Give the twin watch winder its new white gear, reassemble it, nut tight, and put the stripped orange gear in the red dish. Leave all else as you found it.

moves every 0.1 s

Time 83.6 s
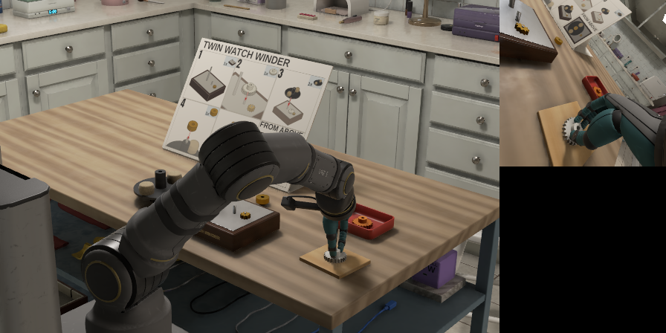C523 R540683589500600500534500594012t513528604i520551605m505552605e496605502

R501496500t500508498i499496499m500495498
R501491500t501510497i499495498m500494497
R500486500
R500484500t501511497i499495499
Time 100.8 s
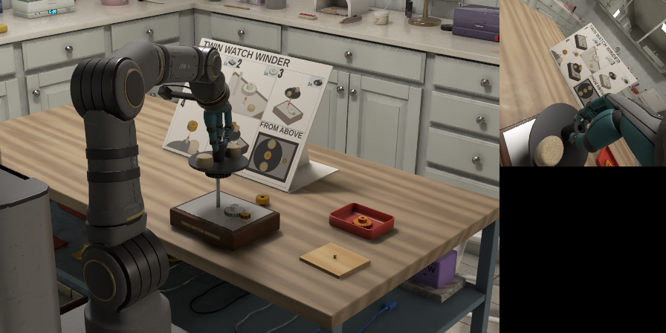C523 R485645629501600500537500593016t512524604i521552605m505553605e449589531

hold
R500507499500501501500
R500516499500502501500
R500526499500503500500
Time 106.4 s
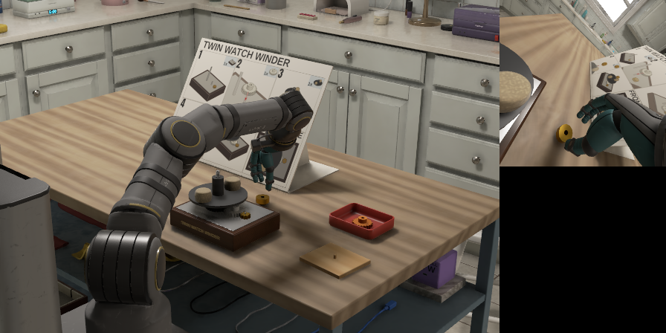C523 R508677656500600499460501591038t513514605i520564606m506564605e468628577

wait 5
R500499499
hold
hold
hold
R500510499
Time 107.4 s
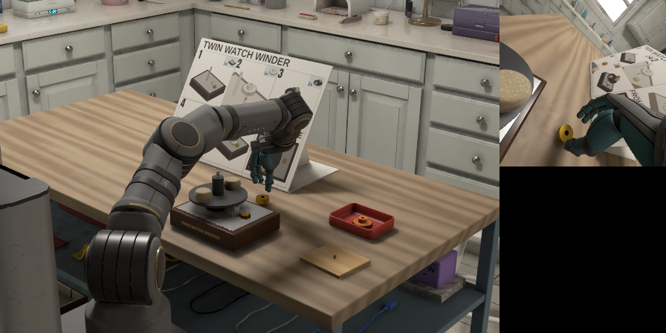C523 R508677657500600500460500592038t513514605i520564606m506564605e468628577

R500520498
R499524499
R500520499
R500512499
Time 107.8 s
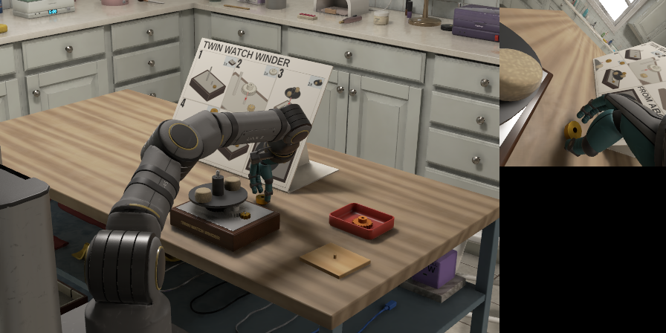C523 R507683656500600500460500591038t513514605i520564606m506564605e467630578

R501506499
hold
hold
hold
Rt500505500i500496500m500497500
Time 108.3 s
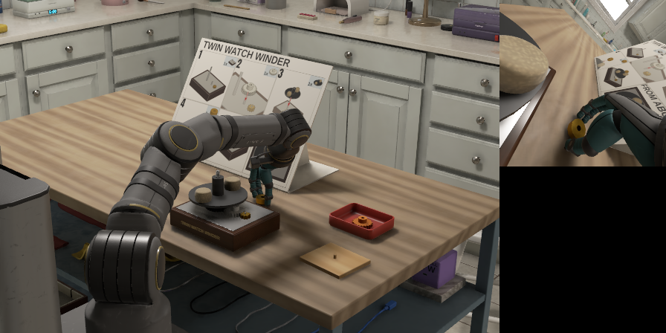C523 R507686656500600500460500592038t513514605i520564606m506564605e467631578

Rt500507500i500494500m500495500
Rt500507500i500494500
Rt500506500i500494500m500495500
Rt500502499i500498499m500497500
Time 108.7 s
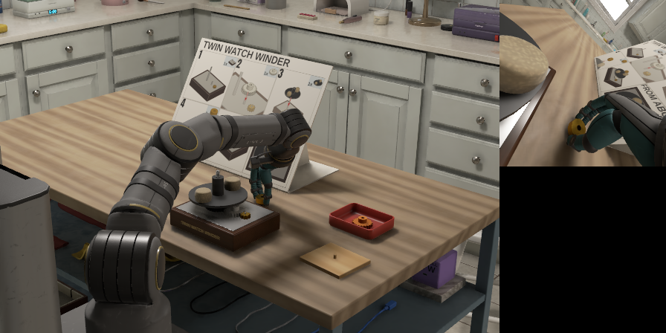C523 R507686656500600500460500592026t513520605i520558606m506559605e467631578

Rt501514496i499493498m499494498
Rt502525491i498488496m499490496
Rt503529489i498486496m499488495
R500498499t503529488i498485495m499487494
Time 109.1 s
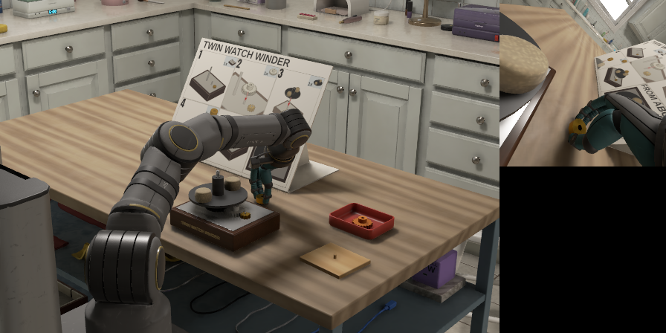C523 R507686656500600500460500592022t513523604i520557605m505558605e467631578

R500494499i498484495m500486494
R500489499t503527489m500487495
R500484500t502526490i499485496
R501481500t502525491i499486496m499488496
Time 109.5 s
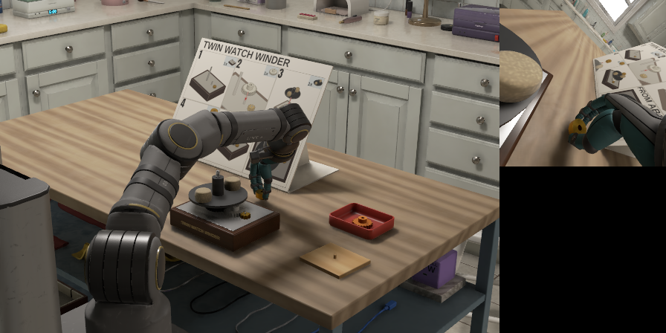C523 R507682656500600500460500592022t513523604i520557605m505558605e467630578

R501485499t502523491i499487496m499489496
Rt502522492i498489496m500490496
Rt502520493i498489497
Rt501518494i498490497m500491497
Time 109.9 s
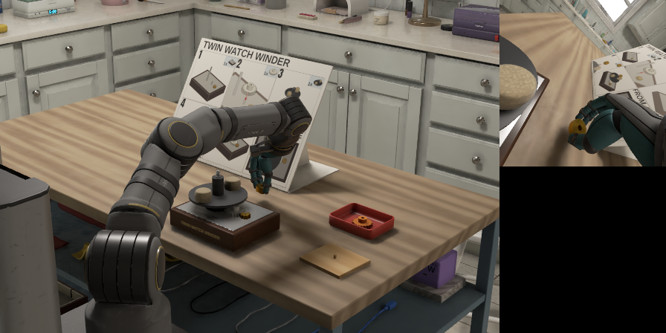C523 R507679656500600500460500592023t513523604i520557605m506558605e467629577

hold
hold
R497490494500497500500t502520494i499489497
R493479487500494500500t502521493m500490496
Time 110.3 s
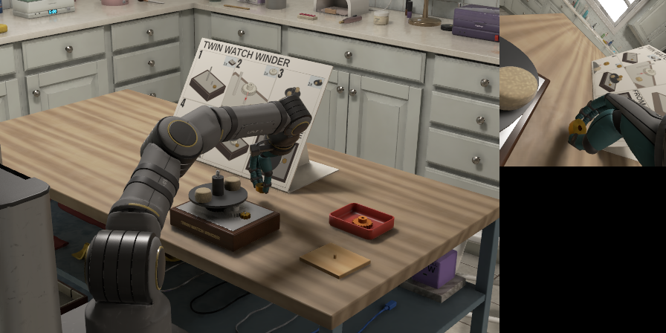C523 R507678655500600500458500591023t513522604i520557605m505558605e467628577

R488466479500490500500
R485459473500488500500
R484454469500486500500
R482452467500484500500
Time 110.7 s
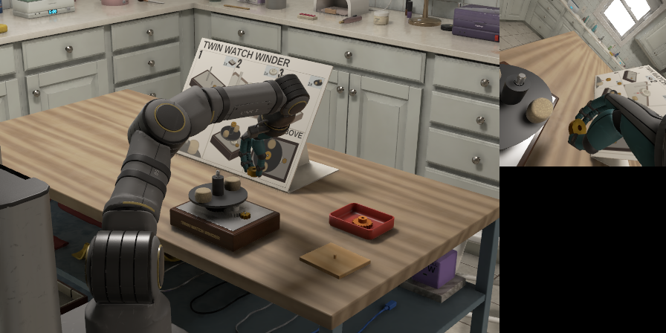C523 R502664647501600500446500584023t513522604i520557605m506558605e462619573

R479455465500480500500
R477461464499476500500
R475473465499472501500
R475484467499469501500
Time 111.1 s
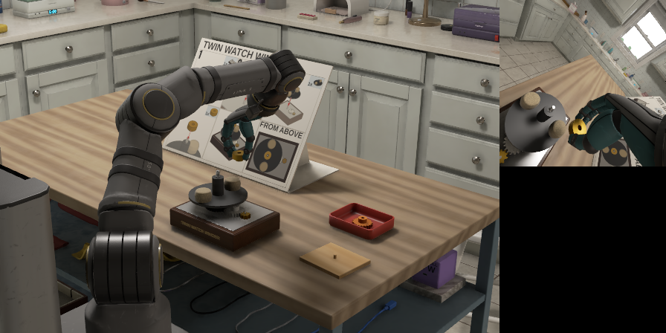C523 R494652635501600501425500566023t513523604i520557605m506558605e458611568

R476492473499467501500
R478496479499467500500
R482498488499466500500
R486500495500468500500
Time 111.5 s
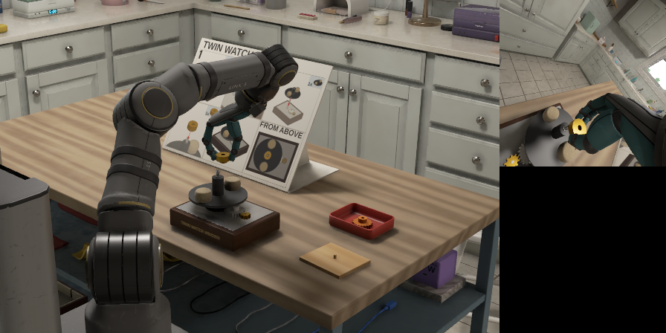C523 R487651629501600500407501537023t513523604i520557605m506558605e458610567

R491504500500477501500
R494509500499487501500
R497508500
Rt503520494
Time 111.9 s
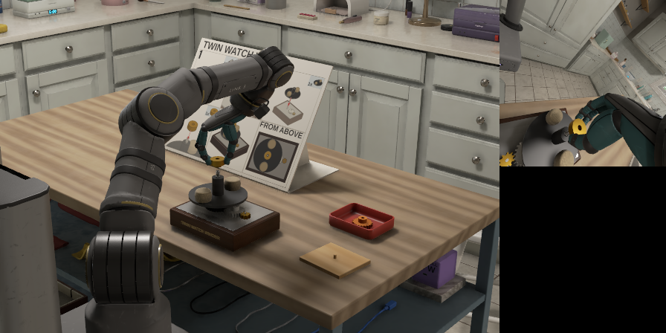C523 R484653629500600500401500516023t513523604i520557605m506558605e460613569

hold
hold
hold
R501501499
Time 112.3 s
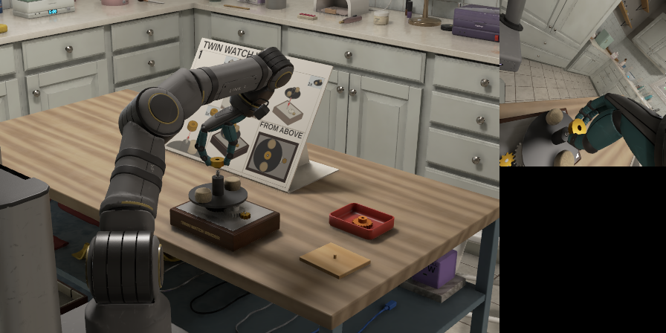C523 R484653629500600500401500516023t513522604i520557605m506558605e460613569

R501502499
R501504499
R501505500
R501505500
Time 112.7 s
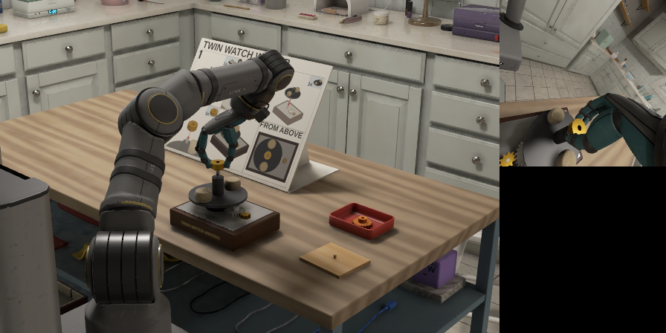C523 R484655629500600500401500516023t513522604i520557605m506558605e459613569

R500506500
R500506499
R500506499
hold
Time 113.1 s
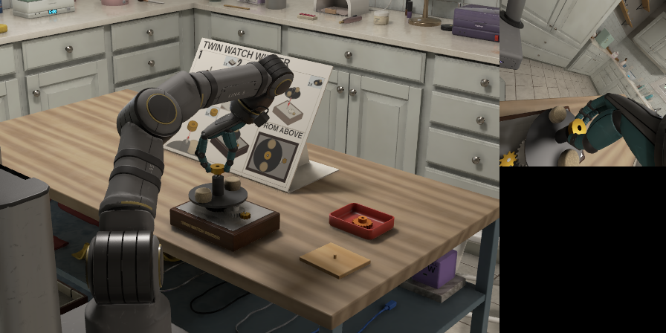C523 R484657629500600499401500516023t513522605i520556605m506557605e459613570

hold
hold
R500500500501506500500
R500500500501514500500
R500500501500533500500
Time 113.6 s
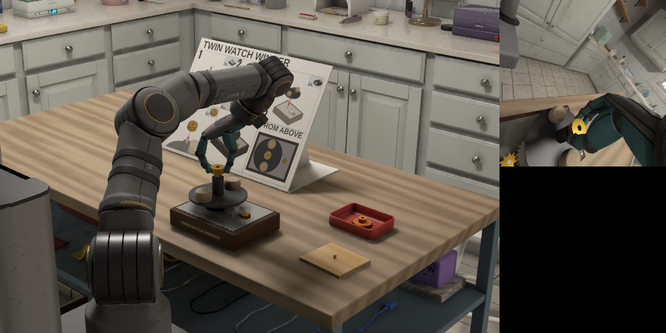C523 R484657629500600500403500522023t513522605i520556605m506557604e457612569

R500499501500550500500
R500499500500562500500
R500500500500567500500t501521493m499492497
R500500500500569500500
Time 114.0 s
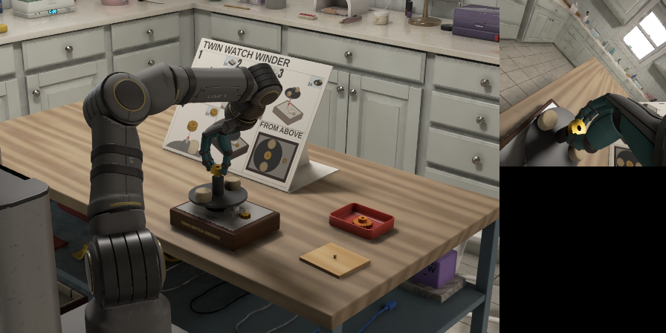C523 R484658629501600500435501576023t514521605i520556605m506557604e445603559

R501500500500569500500i498491498m499493498
R501500500501569500500t502520494e440509479
R501500500501569500500
R501499500501569499500i499491497
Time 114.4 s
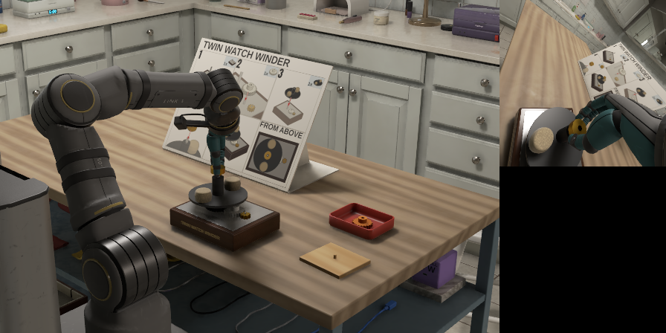C523 R484658629499600499511501599023t513522605i519556605m505557605e426604551

R501499500501569499500e442560514
R501499500501569499500t502518494
R501500500500570499500e475559525
R501501500500569499500t502520493i499490497e495537523
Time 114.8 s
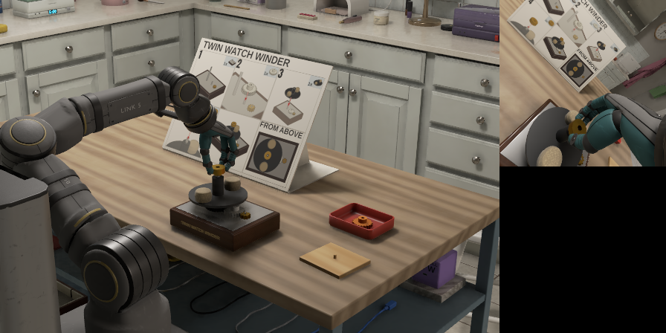C523 R484658629499600499579501561023t513522604i520557605m505558605e410624557

R501500500500570499500t502521493i498489497m500490496e512519524
R501500500500569499500t503522493i498488497m500489496e526511529
R502500499500566499500t503522492i498487496e536507532
R502499499500547499500
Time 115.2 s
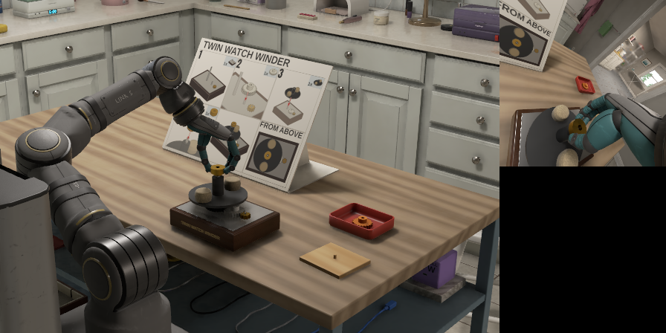C523 R484658629499600500599500485022t513523604i520557605m506558605e417629566

hold
hold
hold
Rt502521493i498489497m499490496
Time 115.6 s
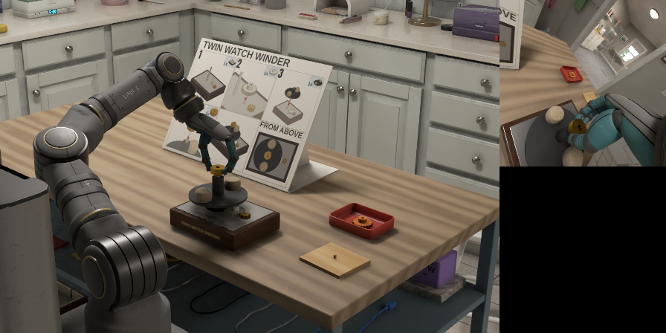C523 R484658629500600500593500464022t513523604i520556605m506558605e421630570

hold
Rt501511497i499494498m500495498
R500500499500498500500t500501500i501500500m501500500
R500499499500485500500t500499500i500501500m500501500
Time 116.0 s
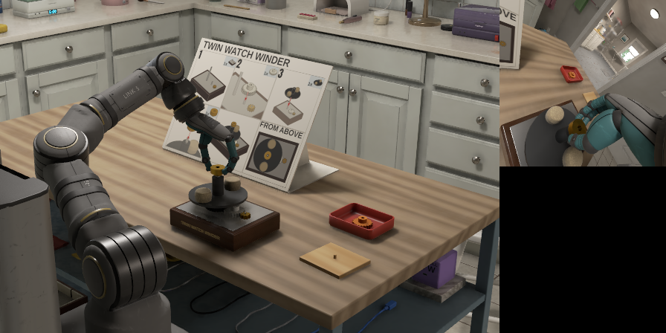C523 R484658629500600500593500464023t513522604i520557605m505558605e421630570

R500499499501463500500t500499500i500502500m500502500
R501499499501445500500t500499500i500502500m500502500
R501499499500434500500t499498500i500502500m500503500
R501500499500431499500t500498500i500502500m500503500
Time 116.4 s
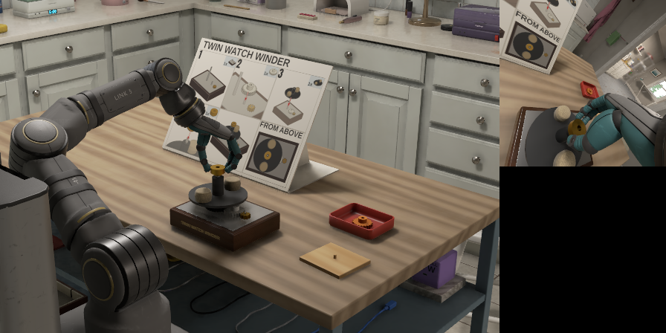C523 R484657629499600500599501517028t513520605i520560605m506561605e414621559

R501501499500430499500i500501500m500501500
R501501499501430499500t500498500m500499500
R501502499500430500500
R501502500500430501500
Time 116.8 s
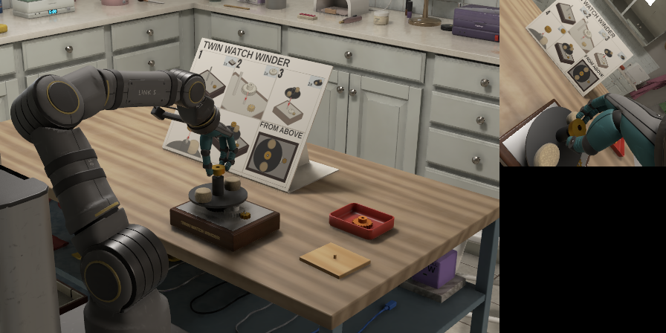C523 R484658629500600498554501584031t513518605i520561605m506561605e428598543

R501499500501429500500
R501493501503429500500i500501500
R501492501503429501500
R501495501502429501500e521523549
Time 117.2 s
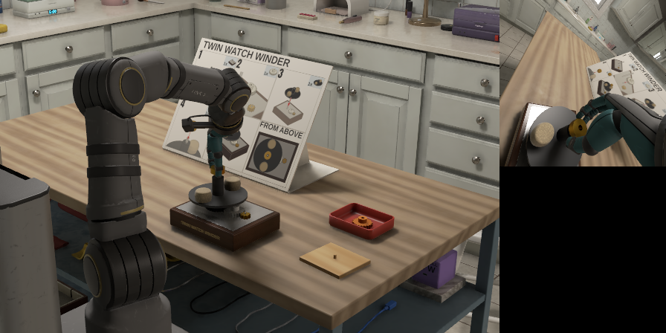C523 R484658628501600498485502599032t513517605i520561605m506561605e449592542

R502498501501429502500e519534560
R502500500501429502500e520544562
R501501499500429502500
R500502498499441502500
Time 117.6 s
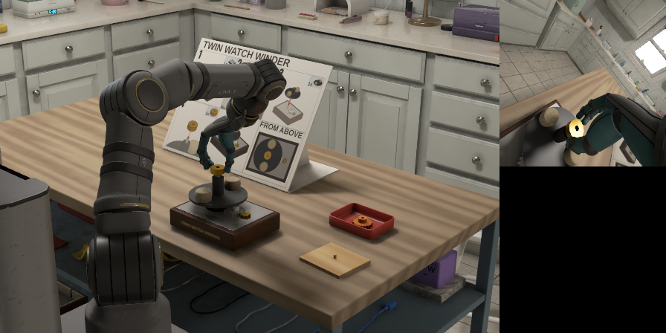C523 R484657629502600501411501546032t513517605i520562605m506561605e455605562

R501502498499464502500
R501501498499484502500
hold
hold
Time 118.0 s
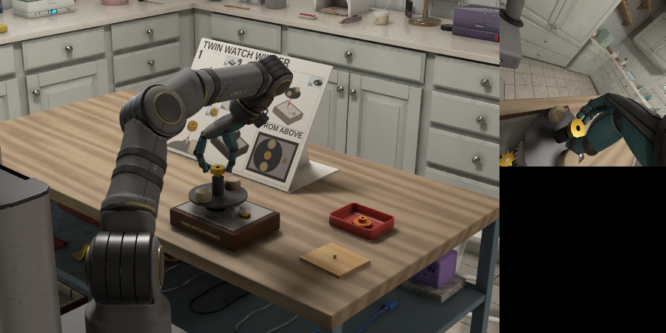C523 R484657629500600500401500516032t513517605i520562605m506561605e461611568

hold
R501500499500501500500t500503500i500497500m500498500
R501500499500502500500t500506500i500495500m500496500
R501499499500504500500i500495500m500496500
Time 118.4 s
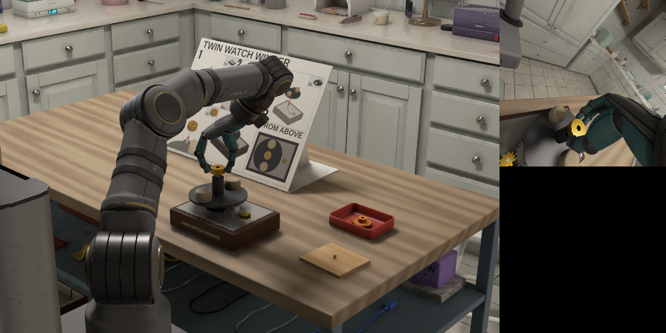C523 R484657629500600500401500517028t513519605i520559605m506559605e460611568

R501499500500508500500t500505499i499498500m500499500
R500499500500526500500t502518495i499493498m499494498
R500499500500546500500t504531487i498486495m499487494
R500499499500561500500t504534484i498483494m499485493
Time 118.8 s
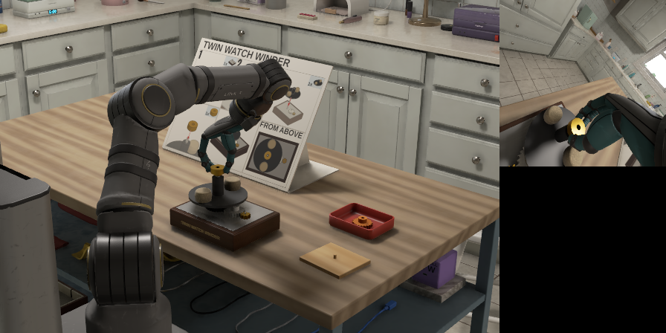C523 R484658629500600500413500550022t512522604i520557605m505556604e456607564

R499499499500568500500t504534485i498482494m500485494
R499499499500570500500t505533485i497483494
R499499499500571501500t505530487i497485495m500487495
R500500499500570501500t507525491i497489497m499490497e449494470
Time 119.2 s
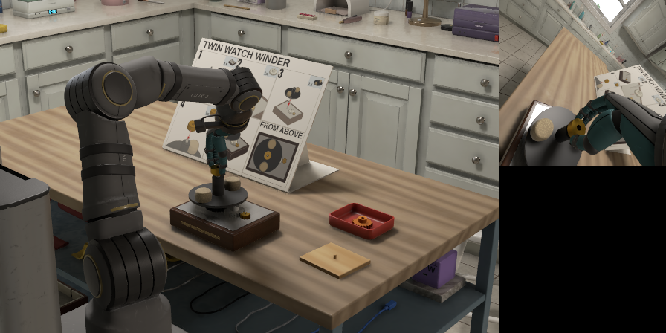C523 R484658629500600499477501597022t509522604i520556605m506557604e443597550

R500500499500570500500t507518494i499492498m499493498
R500499500501570499500t507514497i499494499m499495499
R499499500501570499500t505510498i499495499m500496499e426557518
R499498501501570498500t504508498i499495499m500497499
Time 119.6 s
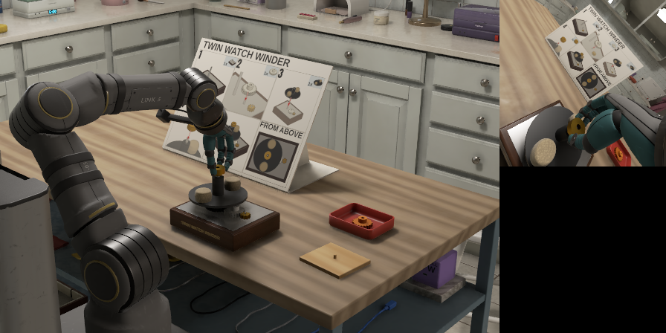C523 R484658628499600499556502583023t513522605i520558605m505557605e421605548

R499499501501570499500t502508498i499495499
R499500501500571499500t502510498i499494499
R500500501500571499500t503514496i499493498m500494498e504544536
R500501501499571499500t504519494i498490497m500491497e523523535
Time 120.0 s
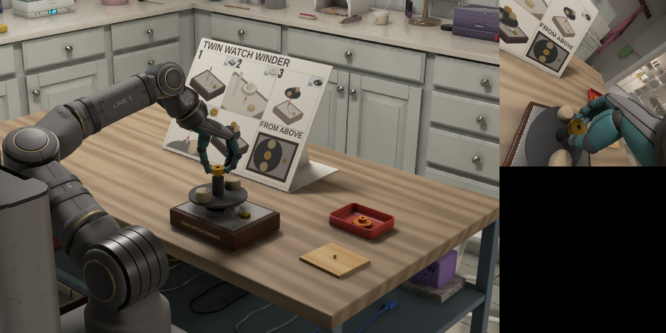C523 R484658629498600500599502516024t512522604i520558605m505558605e411627560

R501500500499567498500
R501499500499548498500t505519494i498489497m500490497e530506525
R501499500500526499500t505521493i499487496m500489496
hold
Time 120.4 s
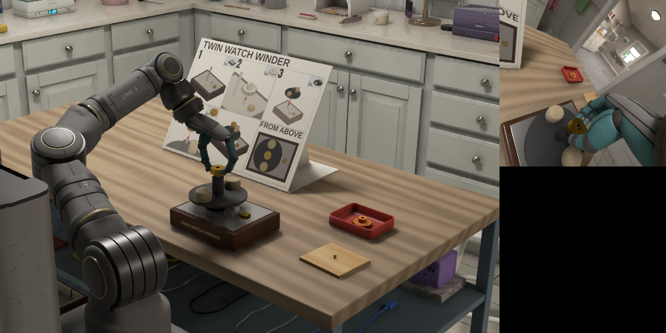C523 R484658629500600500594500465023t512522604i520558605m505557605e420630569

R502499500500503500500
Rm500491496
Rt504519494i498489497m500491497
Rt504518494i498490497m500492497
R501500500
hold
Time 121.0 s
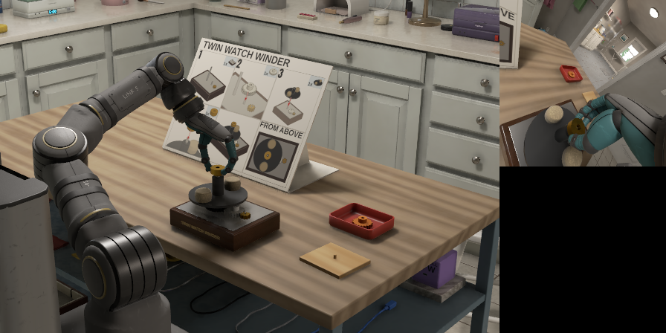C523 R484658629500600500593500463023t512522604i521557605m505557605e421630569

hold
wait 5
R501499500500498500500t503513497i498493498m500495498
R501499501500493500500t501504500i500498500m500498500
R501499501500474501500t500499500i500501500m500501500
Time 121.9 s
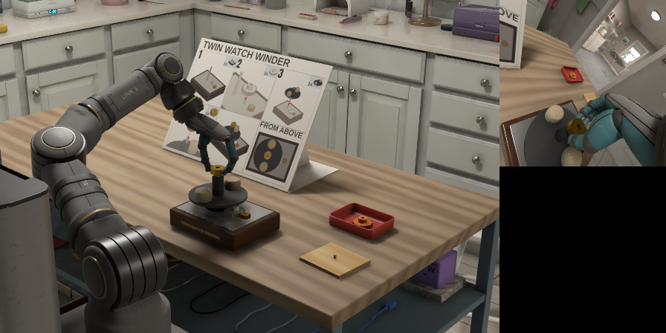C523 R484658629500600500595500468024t512521605i520558605m505557605e420630569

R501499501500454501500t500499500i500501500m500501500
R501499500500438500500t500498500i500502500m500502500
R501499499501432499500t500498500i500502500m500502500
R501500499501430499500t500497500i500502500m500502500
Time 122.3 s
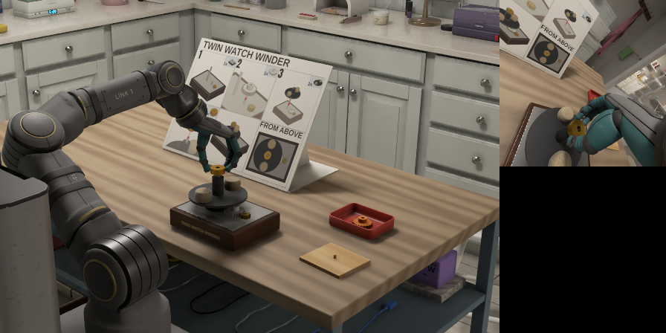C523 R484657629499600500596501527028t512519605i520560605m505560605e414619557

R501501498500430499500
R502502498500430500500
R502503499500430500500e584442461
R501501500501430500500
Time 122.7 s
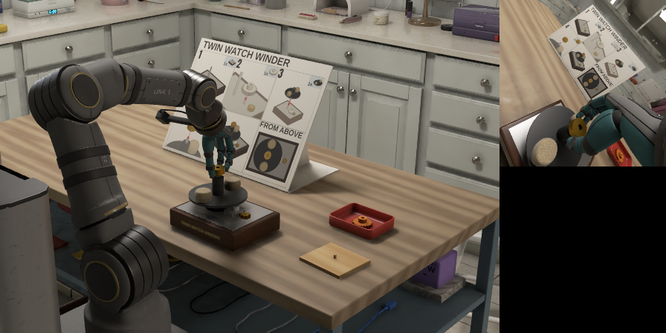C523 R484659628499600498536502593032t512517605i520561605m505561605e432596541

R501497500502429500500m501500500
R501494500502429500500
R501495500502429501500
R501497501501429502500e520528555
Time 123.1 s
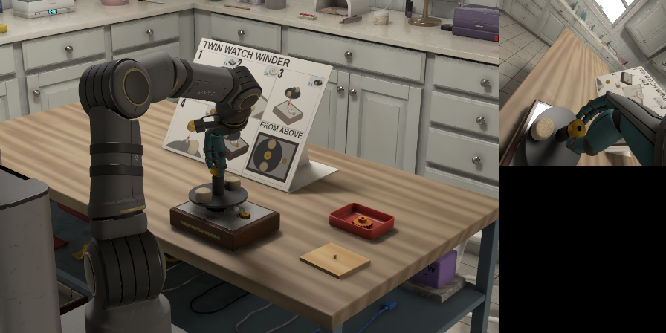C523 R484657629502600499455502590032t512517605i520561605m506561605e450593545

R501499501501429502500e521538561
R501501500500429502500
R501502499499433502500e528547551
R501502498499452502500
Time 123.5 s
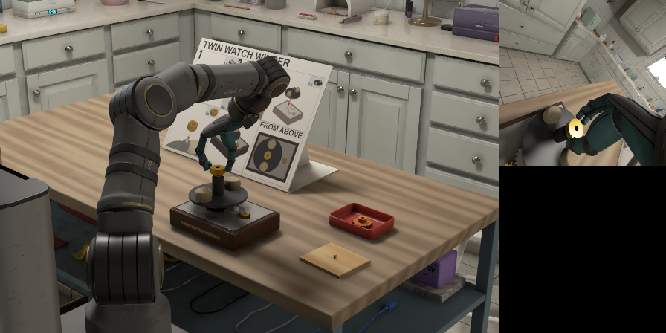C523 R484657629502600501405501530032t512517605i520561605m506561605e457606563

hold
hold
R501501498499498501500
hold
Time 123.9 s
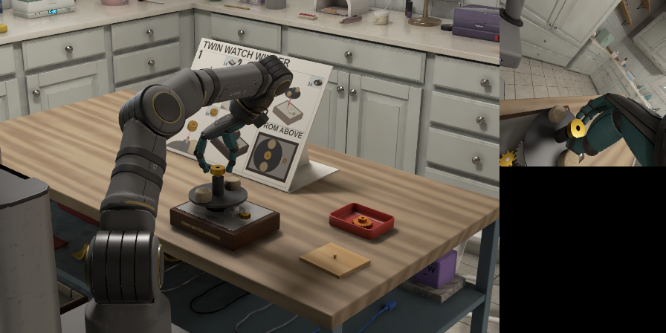C523 R484658629500600500401500516032t512517605i520561605m506561605e460611568

hold
hold
R500499499500501500500t500506500i500495500m500495500
R500499499500502500500
R501499499500503500500t500501500i500499500m500499500
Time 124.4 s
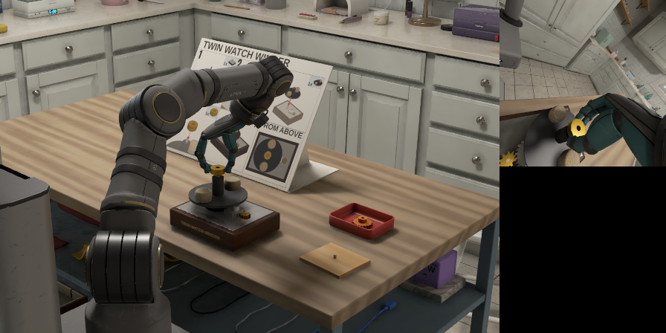C523 R484658629500600500402500517026t512519605i520558605m506558605e460611568

R501500500500507500500t501512497i499495499m499496498
R501500500500526500500t503527490i498488496m499489495
R500499500500546500500t505536484i498482494m499484493
R500499499500562500500t505533485
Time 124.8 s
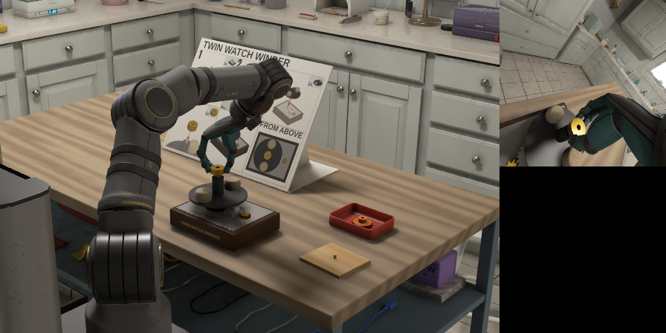C523 R484658629500600500409500541022t512522604i520557605m505556604e456607564

R499499499500568500500t505534485i497482494m500485494
R500499499501570500500t505531487i497485495m500487495
R500499499501570500500t504526490i497488496m500490496
R500500499500570500500t505521493i498491497m499492497
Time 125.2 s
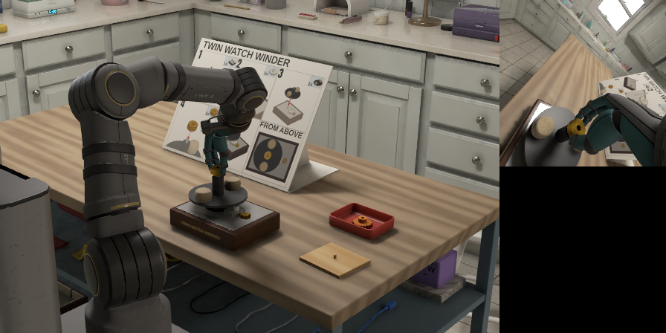C523 R484658629501600499467501594022t511522604i520556605m506556604e442597550

R500500499500570500500t504515496i499493499m499495499e437515487
R500499500501570500500t504511497i499495499m500496499
R500498500501570499500t504509498
R500498501501570499500t503509498i499493498e439571529
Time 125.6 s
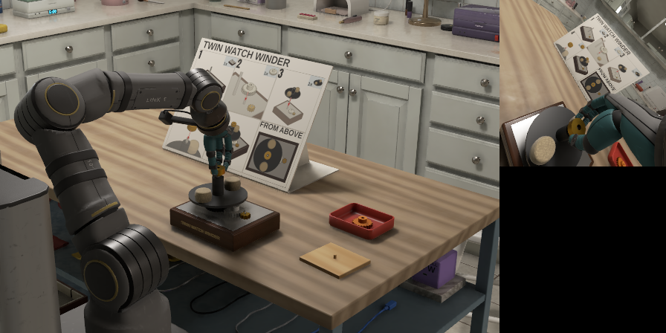C523 R484658628499600499547502588023t512522604i520558605m505557605e421606549

R500499501501570499500t503512497i499492498m500494498
R499500501500571499500t503517495i499490497m500492497e482565537
R500500501499571499500t504520494i498489497m500491497e505541534
R500500501499571499500t504520494e524521534
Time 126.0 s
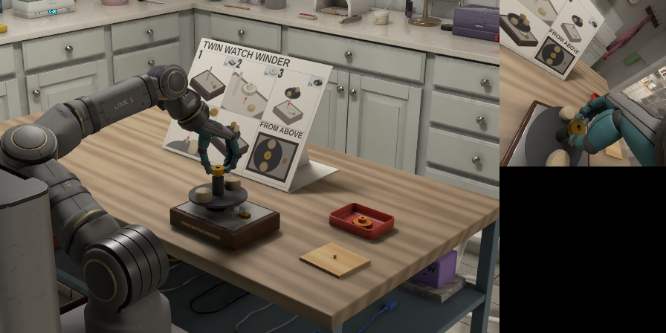C523 R484658629498600500597502526023t511522604i521557605m506557605e411627560

R501500500499567498500t505520494e536509533
R501499500500548498500
R501499500500526499500t505519494
Rm499491497
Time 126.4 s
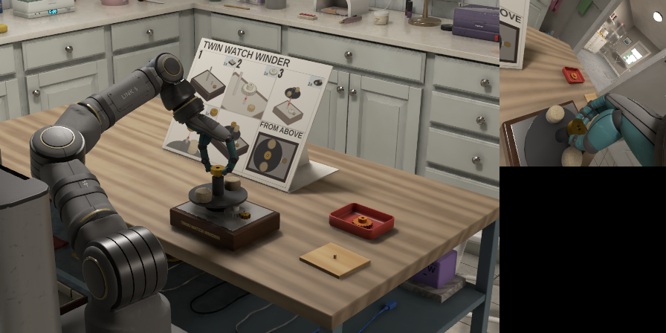C523 R484658629500600500594500466023t511522604i520557605m506557605e420629569

Rt505518494i499490497
Rt505517495m499492497
hold
R501499500500499500500t502509498i499495499m500496499
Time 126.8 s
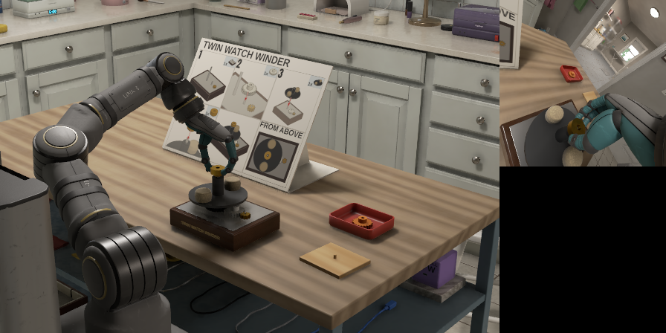C523 R484658629500600500593500464023t512522604i520557605m505557605e421629569

R501499500500498500500t499500500i499500500m501500500
R501499500500485500500t499499500i500501500m500501500
R501499500500464500500t500499500i500501500m500502500
R501499500500444500500t500498500i500502500m500502500
